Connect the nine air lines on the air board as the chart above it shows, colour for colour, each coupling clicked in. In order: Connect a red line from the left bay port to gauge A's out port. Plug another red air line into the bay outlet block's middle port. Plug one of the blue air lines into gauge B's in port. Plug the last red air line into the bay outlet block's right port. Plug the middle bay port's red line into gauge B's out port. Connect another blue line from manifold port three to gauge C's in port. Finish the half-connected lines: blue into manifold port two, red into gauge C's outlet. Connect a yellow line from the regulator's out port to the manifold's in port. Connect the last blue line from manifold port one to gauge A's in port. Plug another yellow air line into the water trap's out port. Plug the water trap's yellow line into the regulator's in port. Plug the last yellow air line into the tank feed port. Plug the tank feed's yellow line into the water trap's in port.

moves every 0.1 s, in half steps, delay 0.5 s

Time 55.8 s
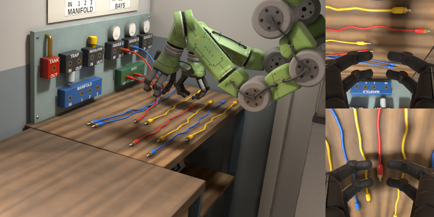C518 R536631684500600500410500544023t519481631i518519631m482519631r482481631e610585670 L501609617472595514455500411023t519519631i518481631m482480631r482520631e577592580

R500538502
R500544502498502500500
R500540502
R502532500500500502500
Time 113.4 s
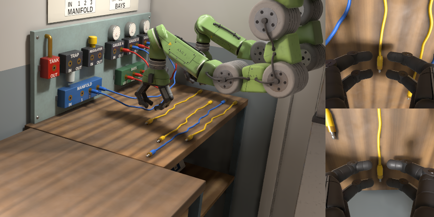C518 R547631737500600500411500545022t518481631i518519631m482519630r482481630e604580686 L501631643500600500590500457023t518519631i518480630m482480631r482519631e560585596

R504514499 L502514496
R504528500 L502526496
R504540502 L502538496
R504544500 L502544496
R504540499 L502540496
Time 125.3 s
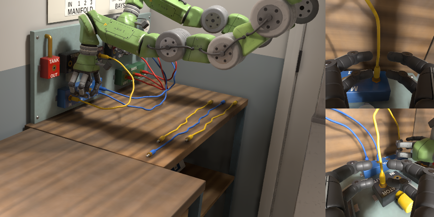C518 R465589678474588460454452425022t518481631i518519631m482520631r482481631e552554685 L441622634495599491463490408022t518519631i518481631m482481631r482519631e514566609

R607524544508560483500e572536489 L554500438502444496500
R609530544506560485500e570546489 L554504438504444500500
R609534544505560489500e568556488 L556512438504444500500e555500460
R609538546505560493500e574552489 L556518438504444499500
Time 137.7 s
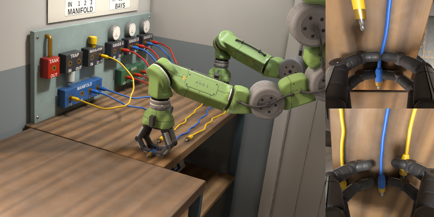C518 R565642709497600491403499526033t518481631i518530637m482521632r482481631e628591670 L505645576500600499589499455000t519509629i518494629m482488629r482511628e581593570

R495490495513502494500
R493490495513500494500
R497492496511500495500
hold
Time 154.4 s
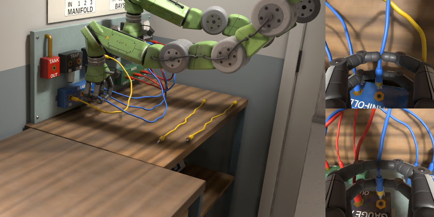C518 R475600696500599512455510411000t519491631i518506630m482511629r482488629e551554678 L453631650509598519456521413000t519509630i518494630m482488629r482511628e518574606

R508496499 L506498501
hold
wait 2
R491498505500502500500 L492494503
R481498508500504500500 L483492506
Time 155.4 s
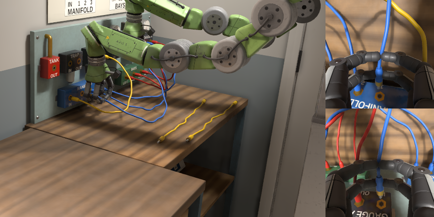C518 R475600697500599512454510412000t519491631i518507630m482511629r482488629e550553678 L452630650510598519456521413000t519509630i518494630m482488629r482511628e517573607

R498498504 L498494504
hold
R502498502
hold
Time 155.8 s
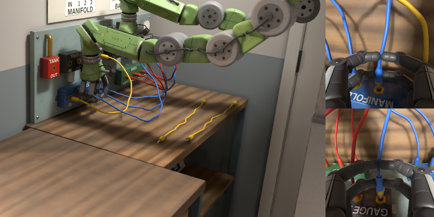C518 R471600699501599512453511413000t519491631i518507630m482511629r482488629e546548679 L447630652509598518456521413000t519509630i518494630m482488629r482511628e513568609

hold
R493492505 L493496505
R485488510 L485496508
R480488512 L478494513
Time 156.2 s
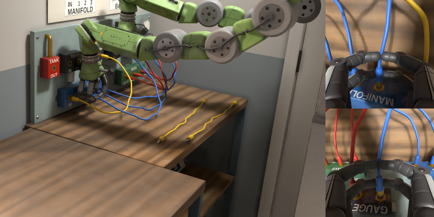C518 R470600699501599512453511412000t519491631i518507630m482511629r482488629e546547679 L447630652509598519456521413000t519509630i518494630m482488629r482511628e512567609

R478490513 L478494513
R480492514r500529478 L480492512
Rm500472478 L487494508r500473480
R491496507 L489494507
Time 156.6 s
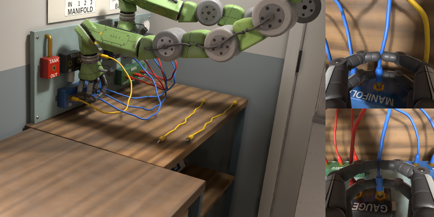C518 R469599699501599512453511412000t519491631i518507630m482511629r482488629e544544680 L446630653509598518456521413000t519509630i518494630m482488629r482511628e510564610

R495498505 L493496505
R502500502 L500496502
R506502501 L506498499
R508502501i500471476 L506498499
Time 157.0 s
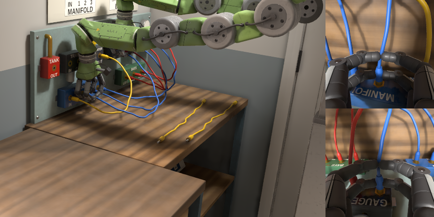C518 R467599700501599512453511412000t519491631i518507630m482511630r482488630e542538681 L444630653509598518456520413000t519509630i518494630m482488629r482511629e507557611

R506500501
R502500502 L502496502
R500498504 L498496504
hold
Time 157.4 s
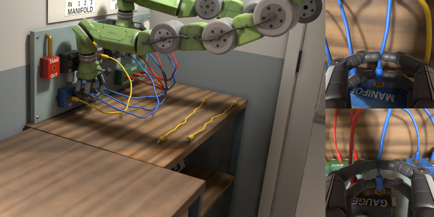C518 R467599700500599512453511412000t519491631i518507630m482511629r482488630e543541680 L444630653509598519456520413000t519509630i518494630m482488629r482511629e508561611

hold
R500498504
hold
hold
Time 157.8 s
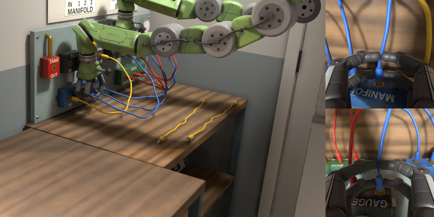C518 R467599700500599512453511412000t519491631i518507630m482511629r482488630e544543680 L444630653509598518456520413000t519509630i518494630m482488629r482511629e509563610

Ri500472477m500473479 Li500527477r500474481
R502498502t500514488i500480484m500480485r500522485 Lt500487490i500519485m500521486r500481487
Rt500501496i500497496m500495496r500507496 L502496502t500500497i500502496m500506496r500495497
Rt500492499i500511500m500507500r500495500 Lt500509501i500489501m500495501r500507502
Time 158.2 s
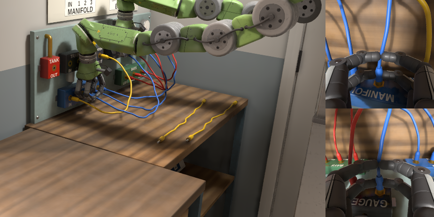C518 R468599700501599512453511412000t519491631i518507630m482511629r482488630e543542680 L444630653509598518456520413000t519509630i518494630m482488629r482511629e509562610

Rt500490500i500513501m500508501r500493500 Lt500510501i500486501m500493501r500508502
Rt499490501i500514502m500508501r500493501 Lt500510502i500486502m500493502r500508502
R506496501t500496501i500506501m500504501 L504494499t500504501i500494501m500496501
R508488499t500500501i500501501r500499501 L507486495t499500500i500499500m500499500r500501500
R515478494i500499500 L516472488t500498500
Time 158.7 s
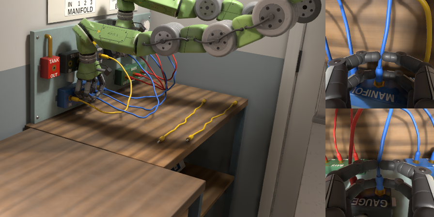C518 R468599700500599512453511412001t519490630i518507629m482512629r482487630e543542680 L444630653509598519456520413002t519510629i518493629m482487629r482512629e509562610

R521472491t500501500m500499500 L526460483t500499500i500501500
R531470490500500502500 L529444481500498500500i500501500
R545468493 L527432481498494498500
R563472496500500504500 L531432478498482500500
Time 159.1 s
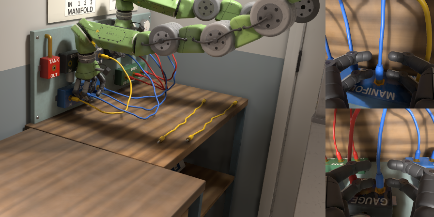C518 R466598700500599512453511413024t519480631i518520631m482520630r482480631e543542680 L443629654509598519456521413025t519520631i518480631m482480631r482520631e509562610

R577478499499498506500 L540442471496468500500
R594486506501498506500 L553462464494454499500
R603494513501498506500 L559482459492442499500
R609508515501498508500 L562496455492434497500
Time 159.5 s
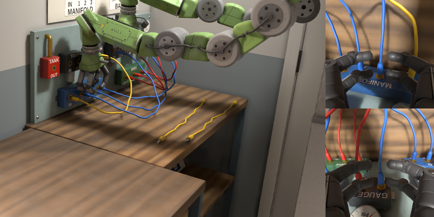C518 R472592698499599512453510412023t519481631i518519631m482519630r482481631e548544679 L448618650508598519458520412022t519519631i518481631m482481630r482520631e514564607

R611518518499500508500 L562500455490432497500
R609526517499500508500 L560508453490432497500
R607534517501498508500 L560514455491432495500e557518477
R607540517501498506500 L560522455491432493500
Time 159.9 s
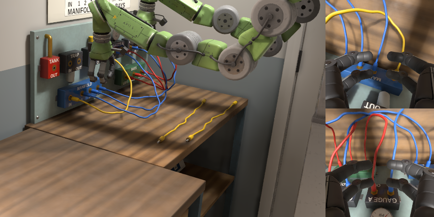C518 R488588699493599513453508412023t519481631i518519631m482519630r482481631e561552678 L456609643502598517482517403022t519519631i518481631m482481630r482520631e522566604

R605544517499498506500 L560530455493432493500
R599544516499498508500e549532494 L560538453493432493500e553526476
R593544514501500506500 L560548453493432493500
R583542512501500508500 L552554458495438491500
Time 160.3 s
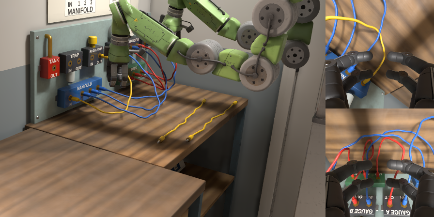C518 R513593702483598514454504411023t519481631i518519631m482519630r482481631e590568676 L470610632495599510538511408022t519519631i518481631m482481630r482519631e540572596

R571538511501500506500 L545552463497448492500
R550528506500500502500 L531540474497464496500
R532518504500500500500 L520528484498478498500
R516510504500500500500 L509512493498490498500
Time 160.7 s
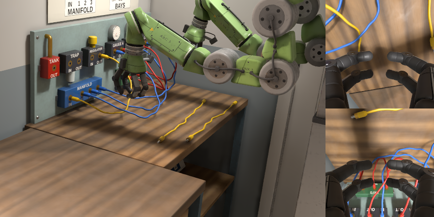C518 R532601705477596513455502411023t519481631i518519631m482519630r482481631e605579674 L481617623496600503574506433022t519519631i518481631m482481630r482519631e550576592

R506504501
L502498500500500500500
hold
hold
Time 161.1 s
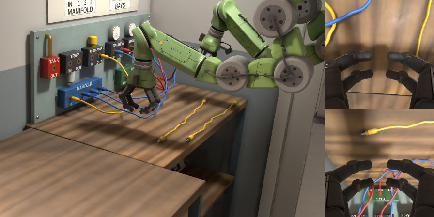C518 R545608707472595514455500411023t519481631i518519631m482519630r482481631e621589669 L490627616499600500593501463022t519519631i518481631m482481630r482519631e560580587

hold
L500500500
hold
R500500498
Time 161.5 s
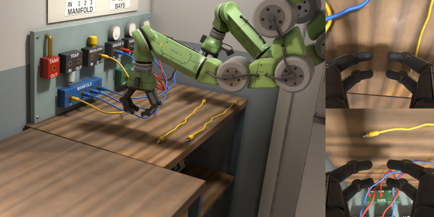C518 R546609707473595514455500411023t519481631i518519631m482519630r482481631e622589668 L490628616500600500593500465022t519519631i518481631m482481630r482519631e560580587

hold
hold
hold
B496500500
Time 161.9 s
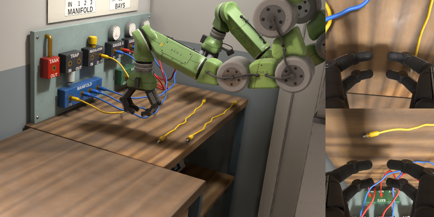C518 R546609707473595514455500411023t519481631i518519631m482519630r482481631e622589668 L490628616500600500593500464022t519519631i518481631m482481630r482519631e560580587

R502498500 B483500500
B468500499
B457499499
B455499499
B462499499
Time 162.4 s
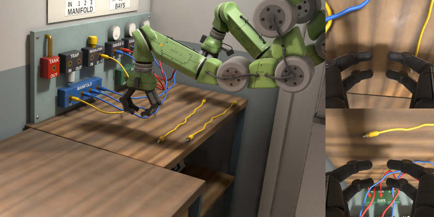C518 R546609707473595514455500411023t519481631i518519631m482519630r482481631e622589668 L490628616500600500593500464022t519519631i518481631m482481630r482519631e560580587

B476500499
hold
hold
hold
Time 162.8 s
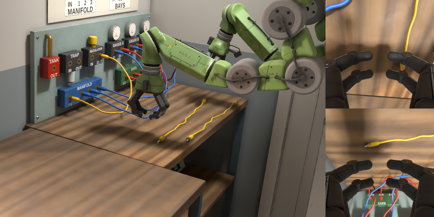C518 R559609701473595514455500411023t519481631i518519631m482519630r482481631e638589661 L503628610500600500593500464022t519519631i518481631m482481630r482519631e576580579

hold
hold
hold
hold
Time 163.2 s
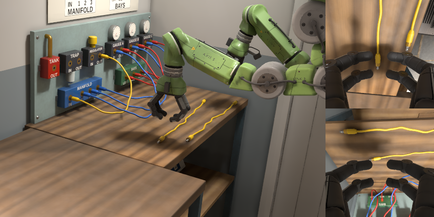C518 R568608697472595514455500411023t519481631i518519631m482519630r482481631e642589659 L512627606499600500593501464022t519519631i518481631m482481630r482519631e580580577

hold
hold
hold
L502514498
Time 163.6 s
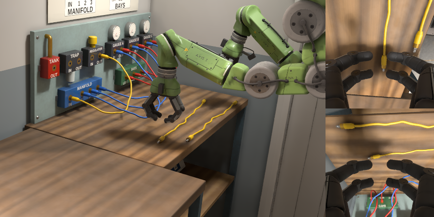C518 R566609698473595514455500411023t519481631i518519631m482519630r482481631e642589658 L509628607500600500593500464022t519519631i518481631m482481630r482519631e580580577

L507528495
L507546493
L505558493
Re498498500 L503554494e504536497
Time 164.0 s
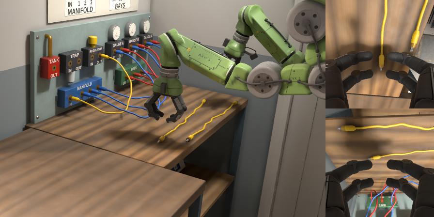C518 R567609698473595514455500411023t519481631i518519631m482519630r482481631e642589658 L510628606500600500593500464022t519519631i518481631m482481630r482519631e580580577

L502542498500498500500
L502526498
L502516498
hold
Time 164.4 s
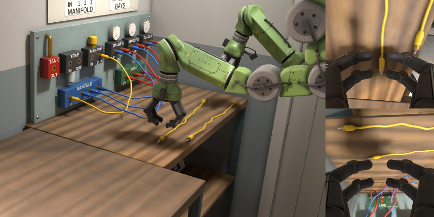C518 R567608697473595514455500411023t519481631i518519631m482519630r482481631e643589658 L511634606500600500593500464022t519519631i518481631m482481630r482519631e581583577

hold
hold
hold
Lt500496500i500505500m500505500r500495500
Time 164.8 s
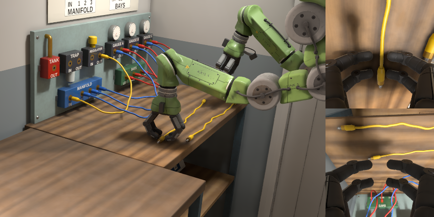C518 R567609698473595514455500411023t519481631i518519631m482519630r482481631e643589658 L511644605500600500594500465022t519519631i518481631m482481630r482519631e582589576

hold
Lt500496500
Lt500497500i500504500m500504500r500495500
Li500504501m500504501
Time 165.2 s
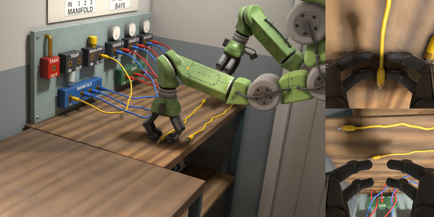C518 R567609697473595514455500411023t519481631i518519631m482519630r482481631e643589658 L511644605500600500594500465022t519519630i518481630m482481630r482519630e582589576

Lt500497501i500504501m500500501r500500501
Lt500497500i500505500m500499500r500501500
Lt500496500i500505500
Lt500496500i500505500
